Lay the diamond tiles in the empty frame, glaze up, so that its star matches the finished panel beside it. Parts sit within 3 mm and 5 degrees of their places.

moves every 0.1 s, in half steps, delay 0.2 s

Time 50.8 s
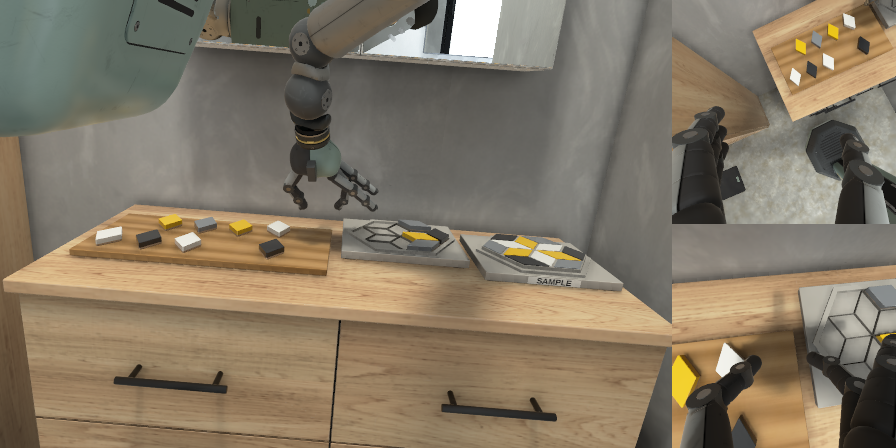C517 R494559476515587546598492483051t500465645i523603629m500534647r477602629e533459406 L381497409512591541586511450126t500576645i523426647m500426647r477426647e309441346

R452516500505522504500
R478510498503512503500
R497502497
hold
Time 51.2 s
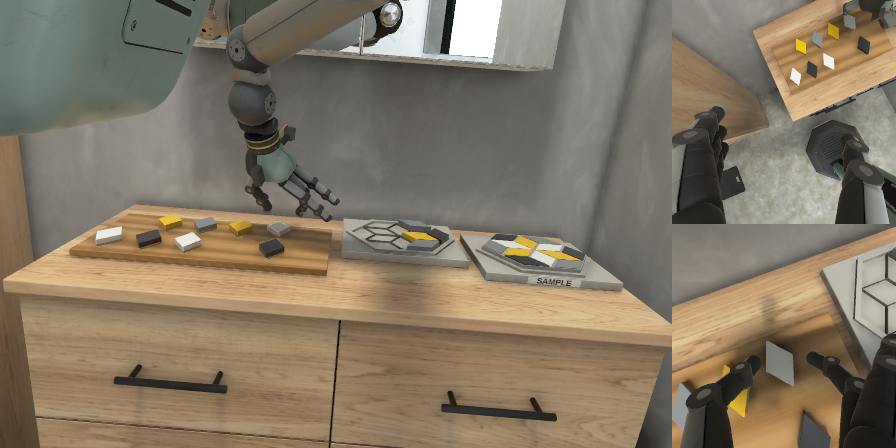C517 R480563476521586546593497463051t500465645i523603629m500534647r477602629e520464409 L381497409512591540586510450126t500576645i523426647m500426647r477426647e309441346

hold
hold
hold
R502498499
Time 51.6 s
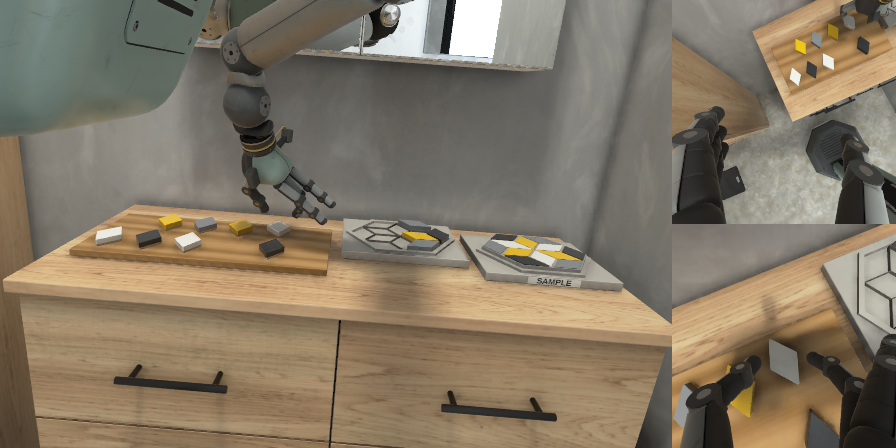C517 R480563476521587546593497462051t500465645i523603629m500534647r477602629e520464409 L381497409512591541586511450126t500576645i523426647m500426647r477426647e309441346

R504498499
hold
hold
hold
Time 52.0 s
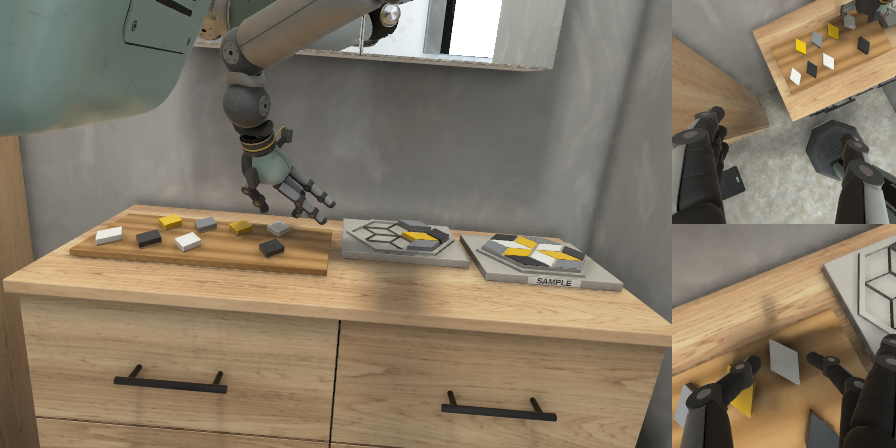C517 R480563476521587546593497463051t500465645i523603629m500534647r477602629e520464409 L381497409512591540586510450126t500576645i523426647m500426647r477426647e309441346

R501514496
R502528494500502500500
R502534494
R501528498t500501500m500498500
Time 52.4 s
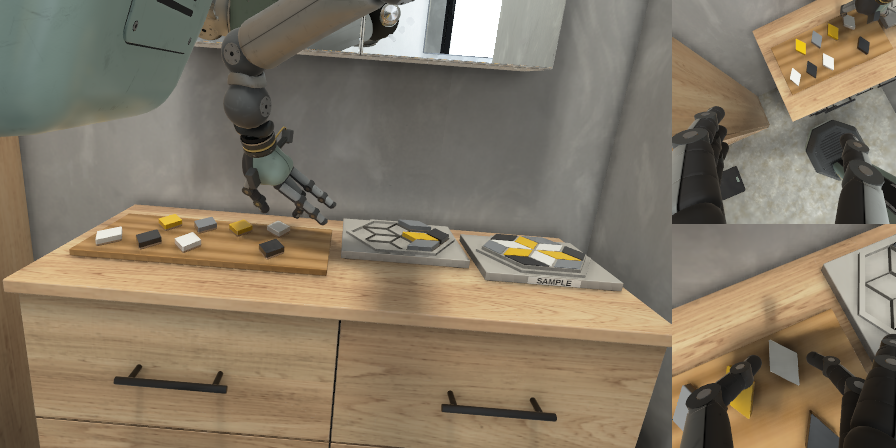C517 R480565476521587546593498462051t500465645i523603629m500534647r477602629e520465409 L381497409512591541586511450126t500576645i523426647m500426647r477426647e309441346

R501522498t500502500m500497500
R501512496t500505499i500498502m500491498r500497503
R501504496t500502500i500500499m500498500r500501500
Rt500503500i500499500m500496499r500499501
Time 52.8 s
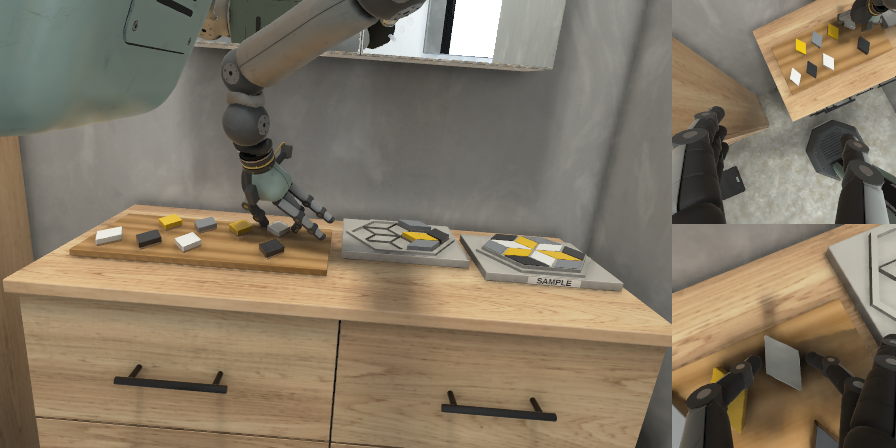C517 R480571476521586545592497462049t500466645i523603629m500532647r477602629e518469409 L381497409512591540586510450126t500576645i523426647m500426647r477426647e309441346

R503504497498500499500t500501501i500502498m500503501r500501499
Ri500503497m500499501
Rt500504501m500496501
Rt500507500i500503497m500492500
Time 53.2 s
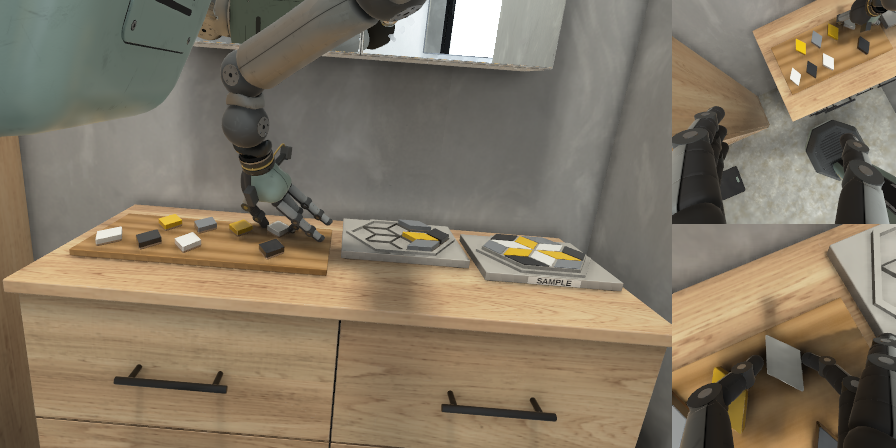C517 R480571476521587546592498461044t500467645i523599632m500529646r477600631e518469409 L381497409512591541586511450126t500576645i523426647m500426647r477426647e309441347

Rt500511500m500494500
Rt500512500m500494500
Rt500502499m500497499
Rt500503499i500502498m500490497r500501499
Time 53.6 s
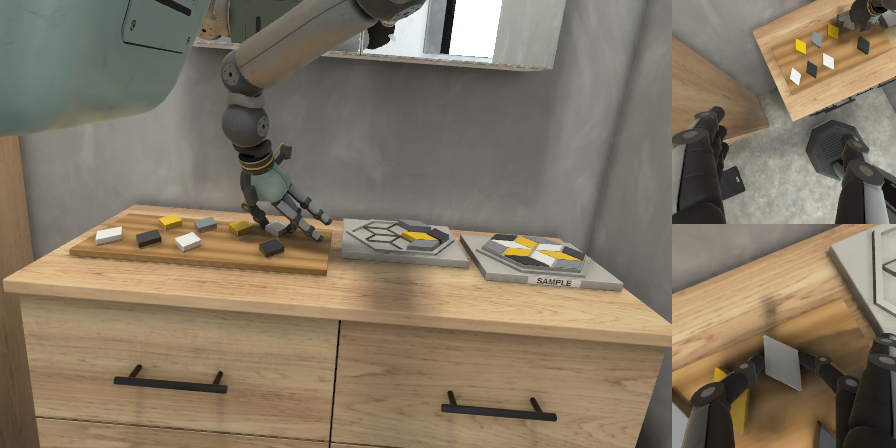C517 R479571476521587546592498462037t500470645i523599632m500525647r477600631e518469409 L381497409512591541586510450126t500576645i523426647m500426647r477426647e309441347

Rt500506498i500499501m500485495r500497502
R506502495t500508497i500495504m500485495r500494505
R506488495t500510498i500494505r500493505
R507470496i500494505m500488496r500495504
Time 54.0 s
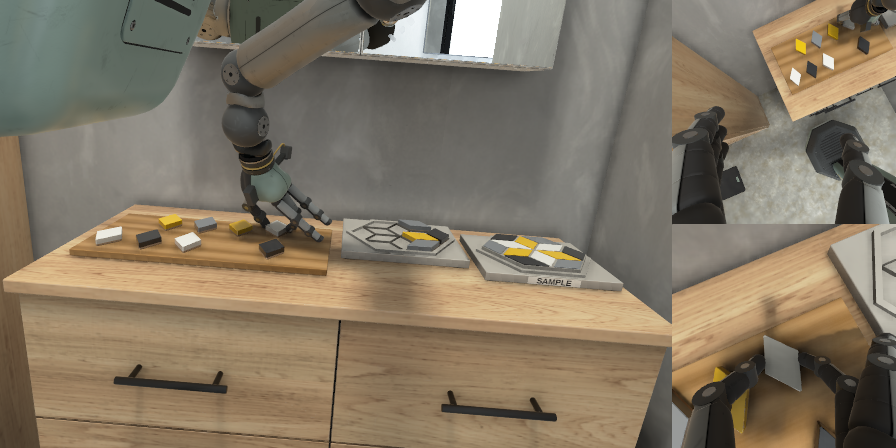C517 R480571476521587546592498462035t500470645i523597634m500522646r477597634e518469409 L381497409512591541586511450126t500576645i523426647m500426647r477426647e310441347

R525458495499502498500t500509498i500495504m500489497r500496503
R547460491495504496500t500506499m500493499
R570468490493506496500t500505499i500500499m500494499r500502498
R584474490493506494500t500506499m500492498
